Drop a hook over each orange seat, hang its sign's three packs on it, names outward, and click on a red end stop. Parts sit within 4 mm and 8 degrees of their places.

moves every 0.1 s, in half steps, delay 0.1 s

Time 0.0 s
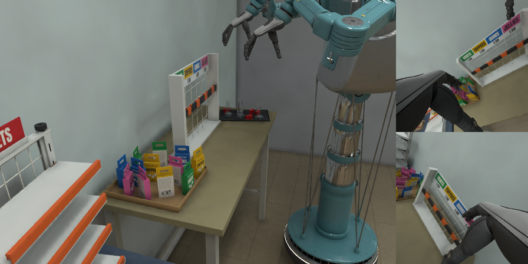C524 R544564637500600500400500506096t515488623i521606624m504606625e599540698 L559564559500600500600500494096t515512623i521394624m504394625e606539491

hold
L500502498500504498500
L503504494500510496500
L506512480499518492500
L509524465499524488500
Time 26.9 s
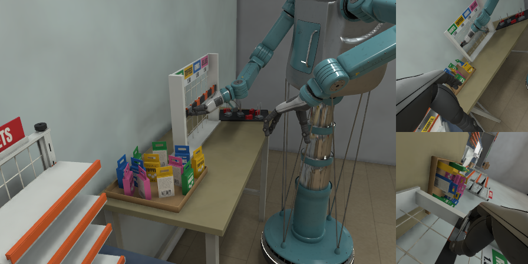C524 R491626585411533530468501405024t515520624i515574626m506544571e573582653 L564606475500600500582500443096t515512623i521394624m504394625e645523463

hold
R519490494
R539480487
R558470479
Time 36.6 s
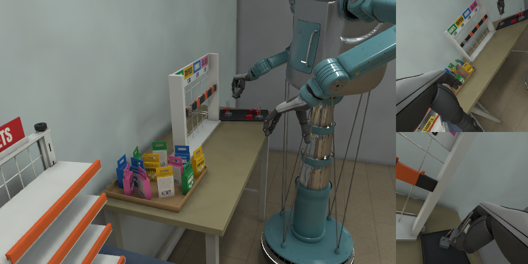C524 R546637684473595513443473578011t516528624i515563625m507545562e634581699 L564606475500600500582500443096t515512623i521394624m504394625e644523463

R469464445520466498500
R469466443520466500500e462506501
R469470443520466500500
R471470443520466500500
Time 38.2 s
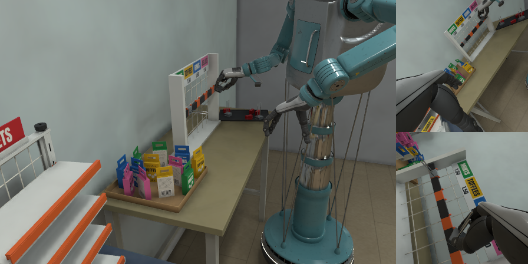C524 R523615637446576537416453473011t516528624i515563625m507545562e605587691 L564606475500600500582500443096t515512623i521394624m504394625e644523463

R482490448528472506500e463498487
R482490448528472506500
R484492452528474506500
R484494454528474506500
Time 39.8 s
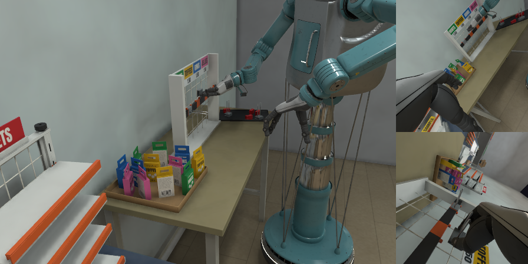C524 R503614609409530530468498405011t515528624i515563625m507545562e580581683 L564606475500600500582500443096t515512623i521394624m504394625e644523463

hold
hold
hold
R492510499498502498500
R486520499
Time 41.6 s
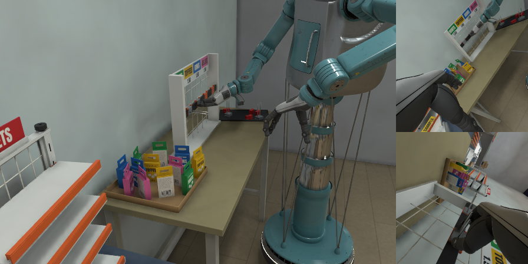C524 R500626610410532530468498405011t515528624i515563625m507545562e581583679 L564606475500600500582500443096t515512623i521394624m504394625e644523463

Rt500499500i500501500
Rt500498500i500501500
Rt500498500i500502500
Rt500498500i500502500
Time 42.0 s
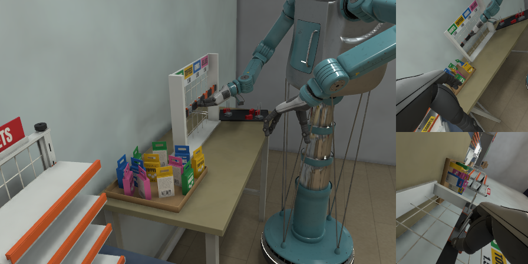C524 R500626610410531530468498405014t515526624i516565625m507545562e581583679 L564606475500600500582500443096t515512623i521394624m504394625e644523463

Rt500494500i500507500m500500502
Rt500493500i500508500m500499506
Rt500495500
Rt500498500m500500506
Rm499500506
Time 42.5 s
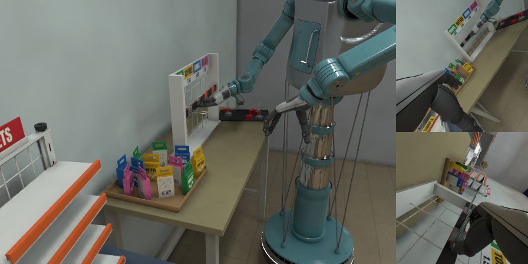C524 R500626610410531530468498405023t515520624i515573625m507544567e581583679 L564606475500600500582500443096t515512623i521394624m504394625e644523463

hold
Rm500500504
Rm500500502
hold
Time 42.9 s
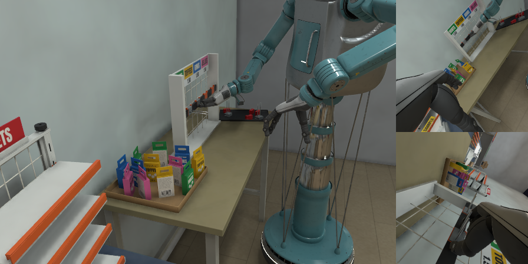C524 R500626610410531530468498405024t515519624i515574625m506544574e581583679 L564606475500600500582500443096t515512623i521394624m504394625e644523463

R502498498
R519490494
R537482487
R558472479
R568466476502500500500e515506507
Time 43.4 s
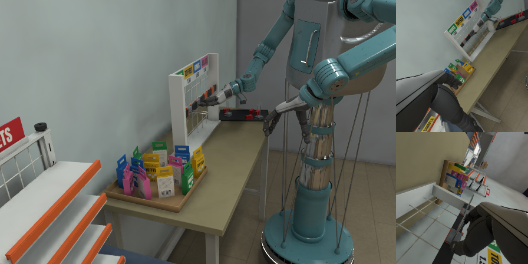C524 R504624608410531530468498405024t515519624i515574625m506543574e582584680 L564606475500600500582500443096t515512623i521394624m504394625e644523463

R564468483512494497500
R551476492523488494500
R540484505527484492500
R535490517529480490500
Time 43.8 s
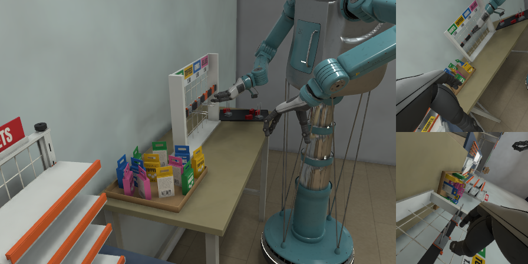C524 R517618604409531529472507404024t515519624i515574625m506543574e584583682 L564606475500600500582500443096t515512623i521394624m504394625e644523463

R532494527531478491500
R527496532531480489500
R525500538531480489500
R522500542529480486500
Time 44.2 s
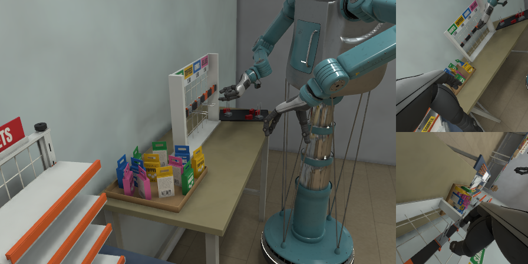C524 R524616609408532522488530405024t515519624i515574625m506543574e581578691 L564606475500600500582500443096t515512623i521394624m504394625e644523463

R522502544529480486500
R520502546529482485500
R518504546529482485500
R518504548529482485500
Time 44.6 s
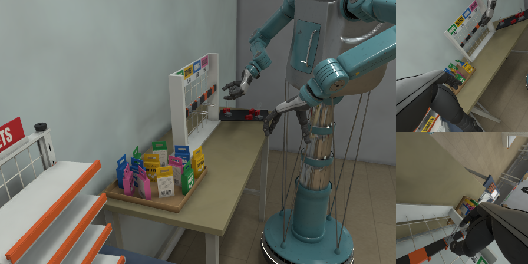C524 R529617618409537516506550414024t515519624i515574625m506543574e578569700 L564606475500600500582500443096t515512623i521394624m504394625e644523463

R516506550529482485500
R516506550529482485500
R514506549529482485500
R514506549529482485500
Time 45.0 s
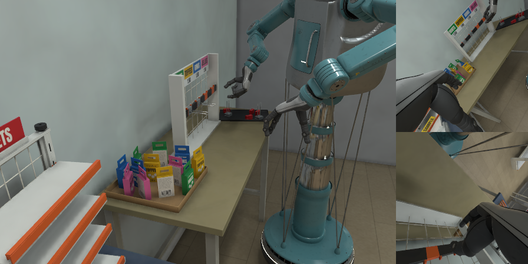C524 R533618628411544512523566428024t515519624i515574625m506543574e576560706 L564606475500600500582500443096t515512623i521394624m504394625e644523463

R512506551531482485500
R512508551532482483500
R510508551530484483500
R510508551529484485500
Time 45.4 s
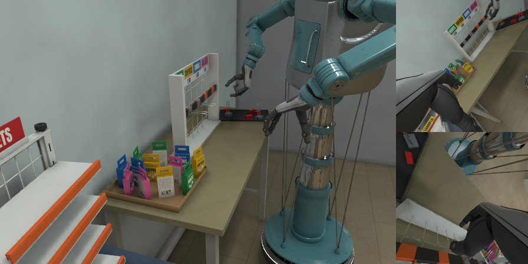C524 R536620639415552511540576449024t515519624i515574625m506543574e575553710 L564606475500600500582500443096t515512623i521394624m504394625e644523463

R510510551531482485500
R508510551531482485500
R506508551531484485500e490480501
R508510551531484485500
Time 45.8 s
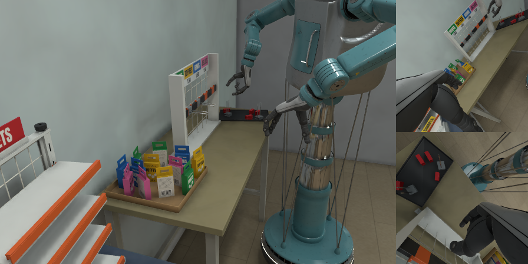C524 R538622650420559512554580473024t515519624i515574625m506543574e574548712 L564606475500600500582500443096t515512623i521394624m504394625e644523463

R508510551531484485500
R506512551531484485500
R504512549529482486500
R504514549529482485500
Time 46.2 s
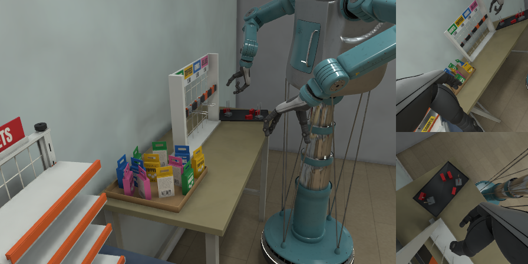C524 R539624661425564517565576498024t515519624i515574625m506543574e573546712 L564606475500600500582500443096t515512623i521394624m504394625e644523463

R504512551531482485500
R502512550531482487500
R500514550531482487500
R500516550531482485500
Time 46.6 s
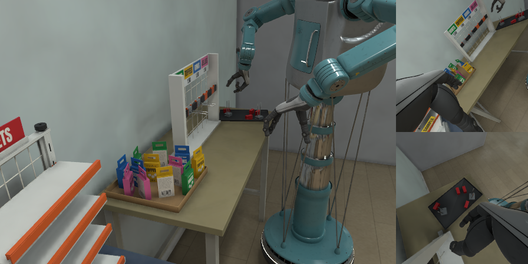C524 R540627672429568522571567524024t515519624i515574625m506543574e572545712 L564606475500600500582500443096t515512623i521394624m504394625e644523463

R500516548529482485500
R500516548529482485500
R498518548529482485500
R496520546529482485500
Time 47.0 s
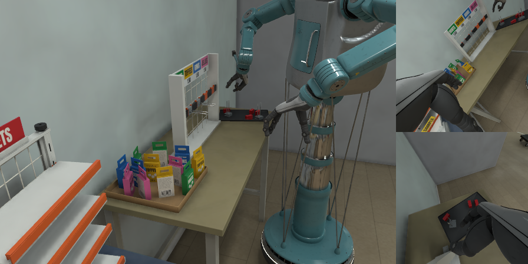C524 R540631683434570528573550547024t515519624i515574625m506543574e571547710 L564606475500600500582500443096t515512623i521394624m504394625e644523463

R496522544529482485500
R496524542530482483500
R495528538530482483500
R495530536530482483500
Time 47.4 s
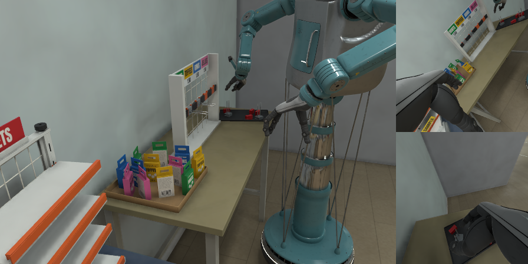C524 R540635693438571534570530565024t515519624i515574625m506543574e569549707 L564606475500600500582500443096t515512623i521394624m504394625e644523463

R493534530528482482500
R494534524526484482500
R497532514521488484500
R497526506515492489500
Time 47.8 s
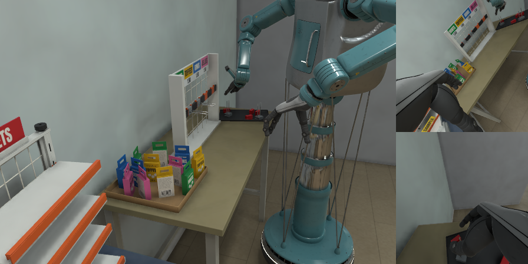C524 R539642699443571541563506577024t515519624i515574625m506543574e566555700 L564606475500600500582500443096t515512623i521394624m504394625e644523463

R500514502508496495500
hold
R500500500
hold
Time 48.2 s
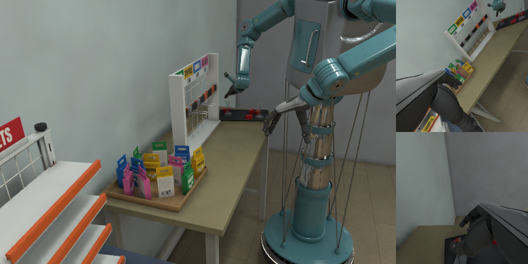C524 R539646700445571544560496580024t515519624i515574625m506543574e565559696 L564606475500600500582500443096t515512623i521394624m504394625e644523463

R498504500
R498520500
R498540500
R498560500
R498574500
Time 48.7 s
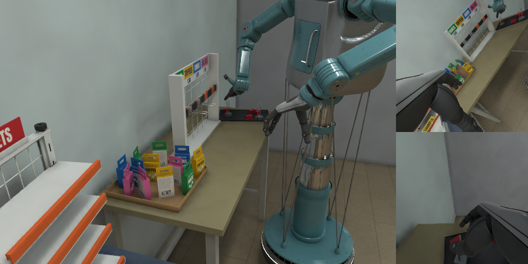C524 R538650700445571545560497580024t515519624i515574625m506543574e565561694 L564606475500600500582500443096t515512623i521394624m504394625e644523463

R500574498
R502566498t501502500i500498500
R502554500t501503500i500497500
R500540500t501507499i501493499m500500498
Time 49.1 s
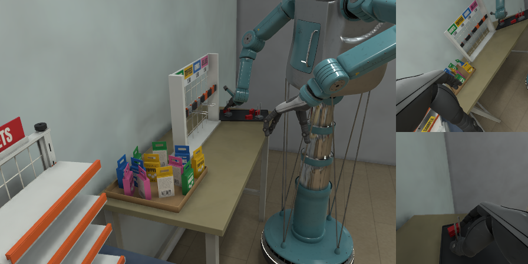C524 R538665700445571545560496580024t515520624i515574625m506543574e569572683 L564606475500600500582500443096t515512623i521394624m504394625e644523463

R500522500t500501500i500499500m500501500
Rt500505499i500495499m500500499
Rt499498501i499502501m500500501
hold
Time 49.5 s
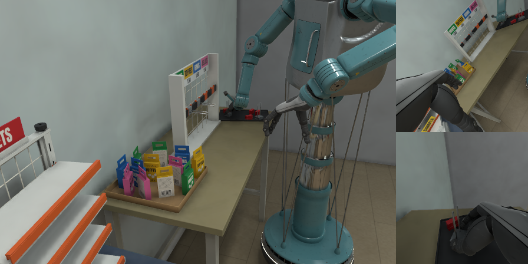C524 R538671700445571544560497580017t516525624i516569625m506544573e571576678 L564606475500600500582500443096t515512623i521394624m504394625e644523463

Ri499502501
Rt500505500i500494500
hold
Rt500506500i500493500
Rt500499500i500493500
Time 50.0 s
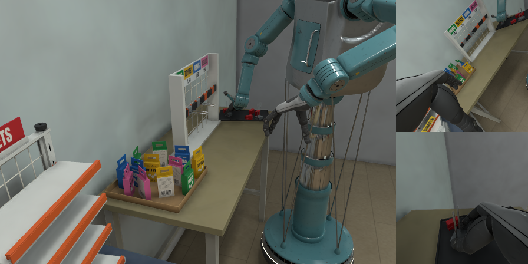C524 R538670700445571544560497580014t515526624i515566626m506543574e571576679 L564606475500600500582500443096t515512623i521394624m504394625e644523463

Rt500502500i500496499
Rt500507498i501492497m500500499
Rt501513497i502488496m500500497
Ri501490497
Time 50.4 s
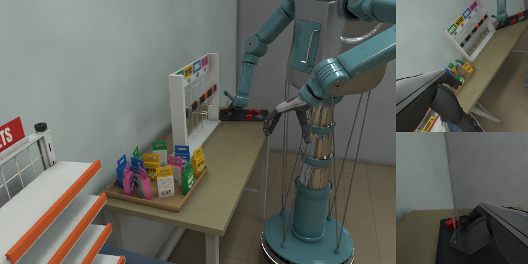C524 R538670700445571544560497580012t516527624i515563625m506544574e571576679 L564606475500600500582500443096t515512623i521394624m504394625e644523463

Rt500506498i501494498m500500497
Rt499504499i500495498m500500497
Rm500500497
Rm500500497
Ri501495499m500500497
R500488500
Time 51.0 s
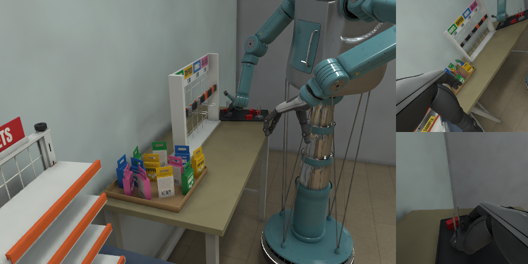C524 R538670700445571544560497580011t516527624i515563625m506544568e571576679 L564606475500600500582500443096t515512623i521394624m504394625e644523463

R500470500e480472526
R500444500497504506500
R502422496491510511500
R505418490486516517500t501506499i501494499m500501498
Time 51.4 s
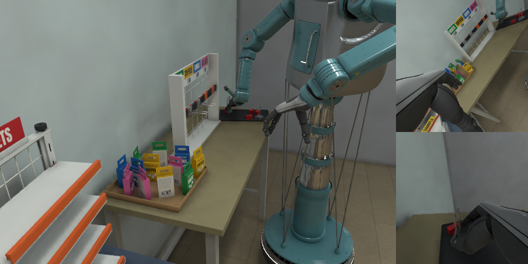C524 R538662700444570544562500579011t515527624i516563625m506544566e567571684 L564606475500600500582500443096t515512623i521394624m504394625e645524463

R505428484484520521500t501508499i501492498
R506442478482522523500t501509498i501491497m500501498
R506454474480524522500t501510498i501490497m500500498
R506464472478526520500t502511497i502489496
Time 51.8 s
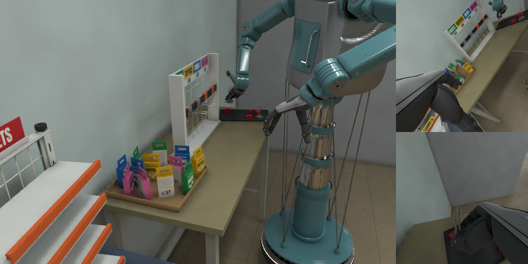C524 R539648696440567544571519568011t515527624i515563625m506545564e566560697 L564606475500600500582500443096t515512623i521394624m504394625e645523463

R506470472478526518500t502512497i502488496
R505474470477526516500t502513497i502487496
R503478468477526514500
R501480468475526514500
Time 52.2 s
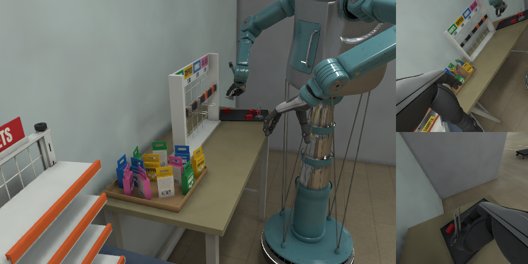C524 R541641690440567544579539548011t516528624i516563625m506545563e567555702 L564606475500600500582500443096t515512623i521394624m504394625e645523463

R499480468475526514500
R499480470475526512500
R497482470475524512500
R495482467473524512500
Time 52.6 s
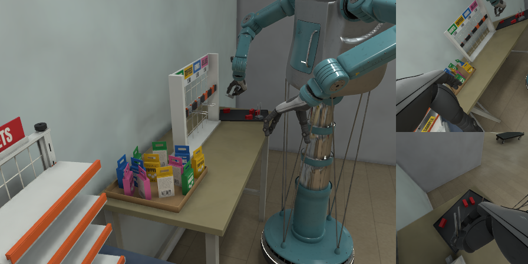C524 R540637683442569543581553524010t516529624i516563625m506545563e569552706 L564606475500600500582500443096t515512623i521394624m504394625e645523463

R495482467473524512500
R495482469473524512500
R495482469471522512500
R495480469471522512500
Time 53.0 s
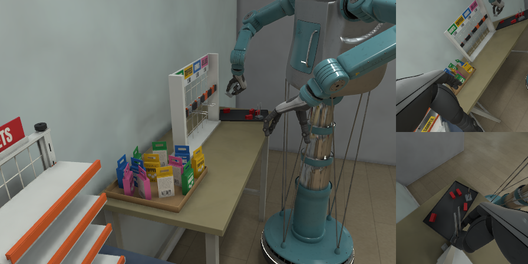C524 R539634677443572539578563498010t516529624i516564625m506545563e571549709 L564606475500600500582500443096t515512623i521394624m504394625e645523463

R493480469473522512500
R491482467471522514500
R489482467471522514500
R489480467471522514500
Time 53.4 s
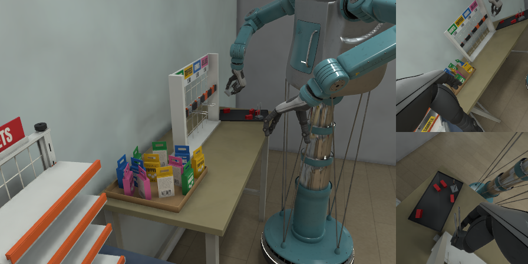C524 R537630669442574533569566472010t516529624i516564625m506545563e574547713 L564606475500600500582500443096t515512623i521394624m504394625e645523463

R489480467473522514500
R489480467473522514500
R487480467471522514500
R487480467471522514500
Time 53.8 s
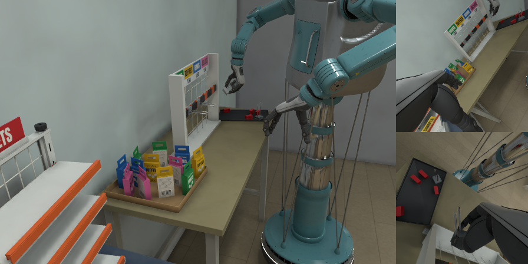C524 R535625662440575527556564448010t516529624i516564625m506545563e577545716 L564606475500600500582500443096t515512623i521394624m504394625e645523463

R487480467473522514500
R485480465473522514500
R485480465473522516500
R485480465473524516500
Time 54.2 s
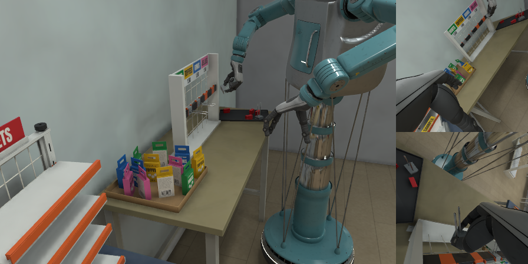C524 R532621654436574522540556428010t516529624i516564625m506545563e580544718 L564606475500600500582500443096t515512623i521394624m504394625e645523463

R485482465473524514500
R481482464475524514500
R481482464475524514500
R479482464475524514500
